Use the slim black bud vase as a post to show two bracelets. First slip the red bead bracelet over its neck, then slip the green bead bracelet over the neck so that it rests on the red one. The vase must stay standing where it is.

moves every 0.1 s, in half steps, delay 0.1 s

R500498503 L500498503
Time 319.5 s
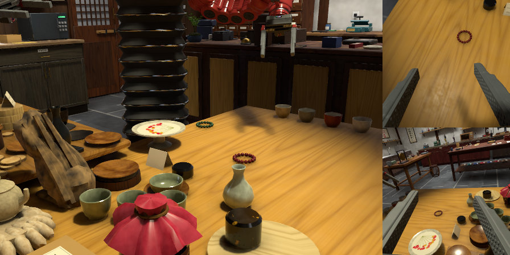C518 R399498509593507464464528411080e347483581 L567535542485573434405507530080e559497632

L493502493499498501500
L485508478497496503500
L472516458494494503500
L459524440493492504500
L447530424488490505500
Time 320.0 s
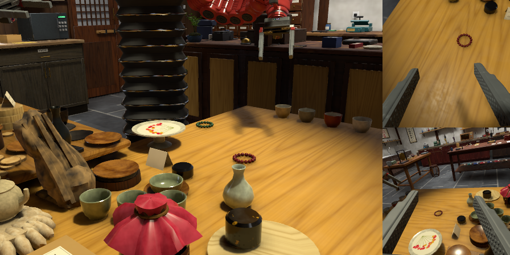C518 R399498509593507464464529411080e347483581 L565537537485572432404506527080e558498630

L442532412487488506500
L438536408487488506500
L437536404486486505500
L435538405486486505500
L435540405486486505500e435542432
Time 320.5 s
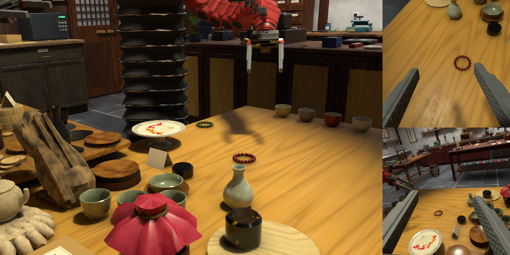C518 R399498509593507464464529411080e347483581 L553545518487565425402503519080e550505619

L438534411487486504500e434540433
L443532419488486505500
L454526434490488504500
L466518450
L480512469496494501500
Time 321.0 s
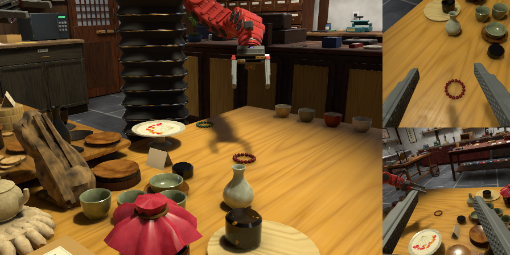C518 R398498509593507464464529411080e347483581 L541552500491559419401500511080e537513606

L489504485
hold
hold
hold
hold
hold
